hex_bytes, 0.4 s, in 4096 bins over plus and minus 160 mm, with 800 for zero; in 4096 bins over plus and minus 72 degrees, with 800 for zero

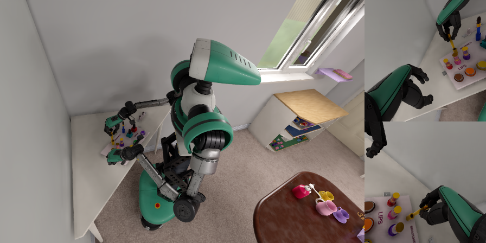R -257 894 681, -9 99 -7, -87 -11 -49, 2, tips 16 37 124, 24 54 125, 5 54 125, -10 43 56, -22 42 51. L -165 868 476, 0 100 1, 96 0 -27, 38, tips 15 -21 125, 24 -73 126, 6 -73 126, -10 -40 66, -21 -39 60. Base. Camera 1019, 16 70 70, 97 -23 0

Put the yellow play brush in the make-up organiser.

7FE7EA87B800800800FFF8008008008008008008008008008008008008008008008008008008008008009B0800800800800800800800800800800800800800800800800800800
